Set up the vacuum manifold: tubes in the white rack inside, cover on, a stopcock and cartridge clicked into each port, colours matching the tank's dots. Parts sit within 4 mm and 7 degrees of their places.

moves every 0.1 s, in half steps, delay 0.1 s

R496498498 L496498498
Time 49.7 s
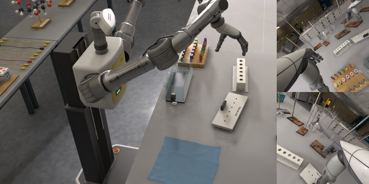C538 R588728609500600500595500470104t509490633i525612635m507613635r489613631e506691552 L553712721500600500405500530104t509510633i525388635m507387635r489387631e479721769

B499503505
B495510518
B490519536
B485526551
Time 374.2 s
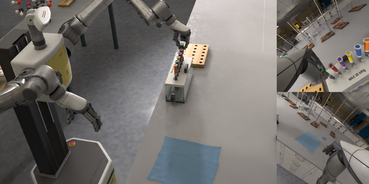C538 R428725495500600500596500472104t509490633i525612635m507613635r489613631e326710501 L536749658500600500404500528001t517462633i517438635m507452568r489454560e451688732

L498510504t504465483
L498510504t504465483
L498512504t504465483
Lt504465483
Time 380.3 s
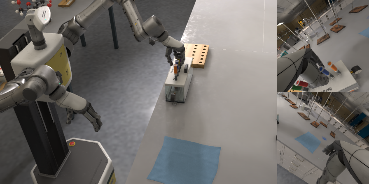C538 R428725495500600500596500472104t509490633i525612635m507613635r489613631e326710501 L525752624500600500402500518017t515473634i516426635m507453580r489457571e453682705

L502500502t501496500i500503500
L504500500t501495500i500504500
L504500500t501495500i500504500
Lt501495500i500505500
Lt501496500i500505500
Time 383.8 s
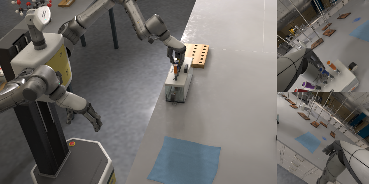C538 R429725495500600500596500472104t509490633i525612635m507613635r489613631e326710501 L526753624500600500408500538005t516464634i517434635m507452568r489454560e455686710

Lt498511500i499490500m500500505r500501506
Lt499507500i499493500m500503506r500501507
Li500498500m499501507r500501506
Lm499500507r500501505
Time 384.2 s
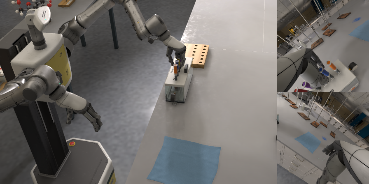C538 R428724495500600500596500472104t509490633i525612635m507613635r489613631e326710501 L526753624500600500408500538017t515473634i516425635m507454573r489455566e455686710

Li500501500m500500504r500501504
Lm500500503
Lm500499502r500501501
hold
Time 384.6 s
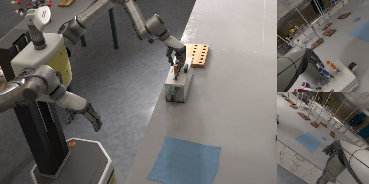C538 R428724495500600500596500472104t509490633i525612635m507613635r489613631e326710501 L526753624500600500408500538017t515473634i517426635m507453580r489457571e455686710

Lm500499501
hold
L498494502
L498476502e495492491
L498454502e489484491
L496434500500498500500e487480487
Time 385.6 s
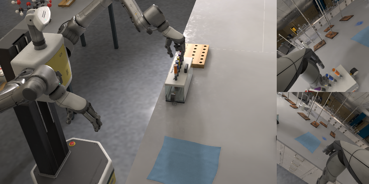C538 R428724496500600500596500472104t509490633i525612635m507613635r489613631e326710501 L524738620500600500405500531017t515473634i517426635m507453580r489457571e451679703

L490564479500488500500
L495562493500494500500
L498544504e509514489
L497522506e505506492
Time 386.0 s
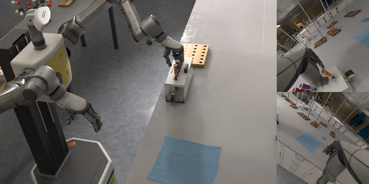C538 R429725495500600500596500472104t509490633i525612635m507613635r489613631e326710501 L523750616500600500403500523017t515473634i517426635m507453580r489457571e453682699

L496504502
hold
hold
hold
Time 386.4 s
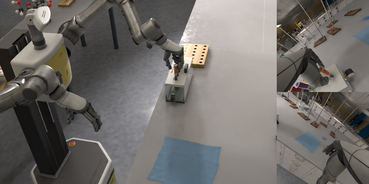C538 R428724495500600500596500472104t509490633i525612635m507613635r489613631e326710501 L523752616500600500403500523017t515473634i517426635m507453580r489457571e453682699

hold
hold
hold
L502500502t500499500
L504502502t501496500i500504500
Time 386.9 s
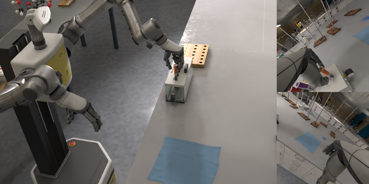C538 R428724495500600500596500472104t509490633i525612635m507613635r489613631e326710501 L523752616500600500403500523017t515473634i517426635m507453580r489457571e453682699

hold
Lt501496500i500504500
Lt501497500i500504500
Lt500497500i500504500
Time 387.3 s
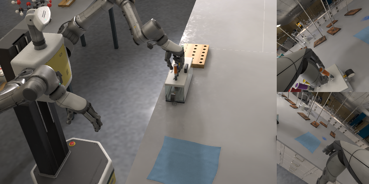C538 R429725495500600500596500472104t509490633i525612635m507613635r489613631e326710501 L523752616500600500403500523011t515468634i517430635m507453580r489457571e453683699

Lt500497500i500504500
L500498502t500497500i500505500
Lt500497500i500505500
Lt500497500i500505500
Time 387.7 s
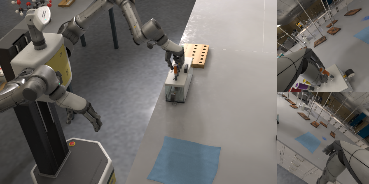C538 R428724495500600500596500472104t509490633i525612635m507613635r489613631e326710501 L524752615500600500403500523005t516465634i517435636m507453580r489457571e453683698

Lt500501500i500501500
Lt500495499i501506498m500500499r500500499
Lt501487496i502514495m500500497r500500497
L498500504t503475490i505525489
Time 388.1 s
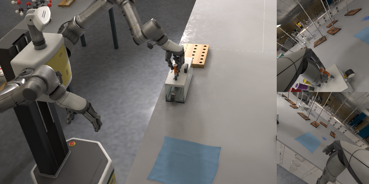C538 R428725495500600500596500472104t509490633i525612635m507613635r489613631e326710501 L524752615500600500403500523004t516465634i517437636m507453580r489457571e453683698

L498502504500502500500t504464483i507535481m500500496r500500497
L498500504500506500500t504464483m500500497r500500497
L498500502498512500500t504464483i507536480m500500497r500500497
L498500502498514500500t504465483m500500497r500499497
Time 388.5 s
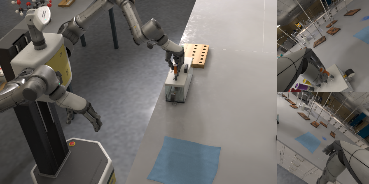C538 R428724495500600500596500472104t509490633i525612635m507613635r489613631e326710501 L523752616500600500403500526001t517462633i517438635m507453575r489457567e454683700

L498500504500514500500t504465483i507536480m500500497r500499497
Lt504465483m500500497r500499497
Lt504465483m500500497r500499497
Lt504465483m500500497
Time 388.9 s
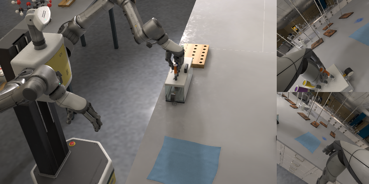C538 R428724496500600500596500472104t509490633i525612635m507613635r489613631e326710501 L524752616501600500406500533001t517462633i518438635m507452572r489456563e454684701

Lt504465483m500500497r500499498
Lt504465483m500499497r500499499
Lt504465483r500498499
Lt504465483
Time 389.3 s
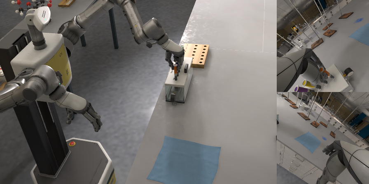C538 R428725495500600500596500472104t509490633i525612635m507613635r489613631e326710501 L524752616500600500406500533001t517462633i518438635m507452569r489454561e454684701

Lt504465483
L498500502500502500500t504465483
L498500502500512500500t504465483
L498500504500520500500t504465483
L498500504500516500500t504465483
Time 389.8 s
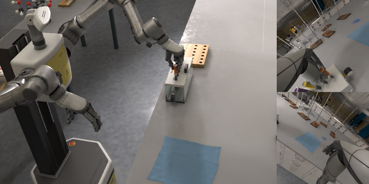C538 R428725495500600500596500472104t509490633i525612635m507613635r489613631e326710501 L523752615501600500408501540002t517462633i517438635m507451568r489453560e455685703

Lt504465483
Lt504465483
Lt504465483
Lt504465483
Lt504465483
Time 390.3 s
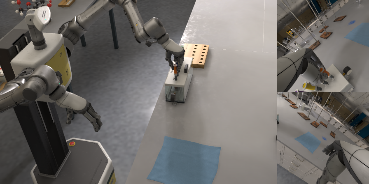C538 R428725495500600500596500472104t509490633i525612635m507613635r489613631e326710501 L523752615501600500410501543002t517462633i517438635m507451568r489453560e455685704

Lt504465483
Lt504465483
Lt503473488i505528486
Lt501490497i502510497
Lt500501500i500499500
hold
Lt500501500
Li500500499
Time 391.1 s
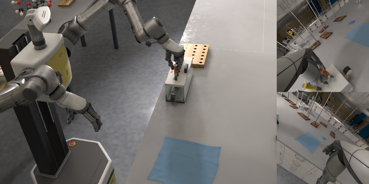C538 R428724495500600500596500472104t509490633i525612635m507613635r489613631e326710501 L523752615501600500410500543005t516464634i517435636m507451568r489453560e455685704

Lt500502500i500498500
Lt499506500i499493500m500501503r500502503
Lt498511500i499489500m500501505r500503507
Lt498511500i499488500m500501508r500503507
Lt498509500i499491500m500501507r500502507
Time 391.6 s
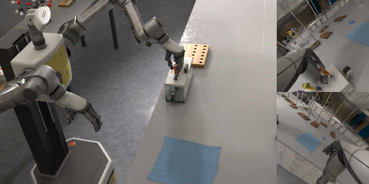C538 R428724495500600500596500472104t509490633i525612635m507613635r489613631e326710501 L523753615501600500410500543013t515470634i517429635m507452570r489455563e455685704

Lm499500506
Li500498500m499500504r500500503
hold
Lm500500502r500500501
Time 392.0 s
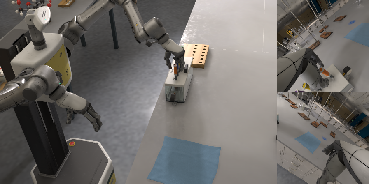C538 R428724495500600500596500472104t509490633i525612635m507613635r489613631e326710501 L523752615501600500410500543026t514479634i516420635m506453579r489457571e455685704

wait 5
L498494504
L498480504
L496460504e493488493
L487442505e484480496
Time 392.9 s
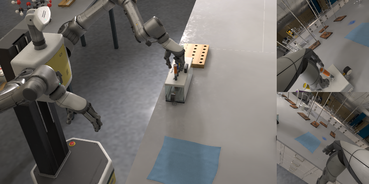C538 R429725495500600500596500472104t509490633i525612635m507613635r489613631e326710501 L523750616501600500410500543027t514479634i516420635m507453580r489457571e454684704

L473434509e479474506
L448446519e473468523
L427466525e470466535
L429480525e474474534
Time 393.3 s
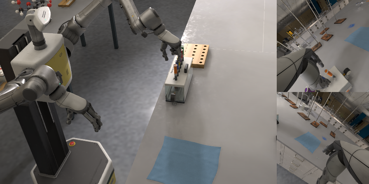C538 R428725495500600500596500472104t509490633i525612635m507613635r489613631e326710501 L516739618501600500410501543027t514479634i516420635m507453580r489457571e448677709

L446488518500500502500e482484522
L473494509
L492498503
hold
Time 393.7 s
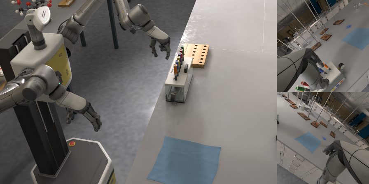C538 R428724496500600500596500472104t509490633i525612635m507613635r489613631e326710501 L507736620501600500410501543027t514479634i516420635m507453580r489457571e445674713

hold
hold
hold
hold
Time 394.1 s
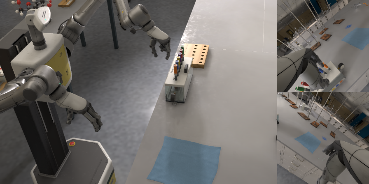C538 R428724496500600500596500472104t509490633i525612635m507613635r489613631e326710501 L507736620500600500410500543027t514479634i516420635m507453580r489457571e445674713

hold
hold
hold
hold
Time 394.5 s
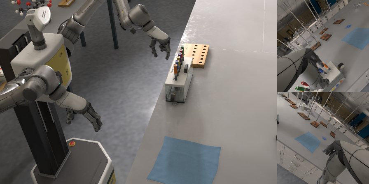C538 R429725495500600500596500472104t509490633i525612635m507613635r489613631e326710501 L507736620500600500410500543027t514479634i516420635m507453580r489457571e445674713

hold
hold
hold
hold
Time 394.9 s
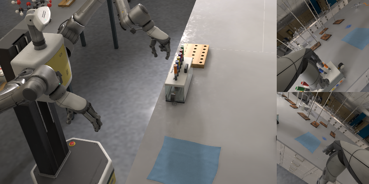C538 R428724495500600500596500472104t509490633i525612635m507613635r489613631e326710501 L507736620500600500410500543027t514479634i516420635m507453580r489457571e445674713

done
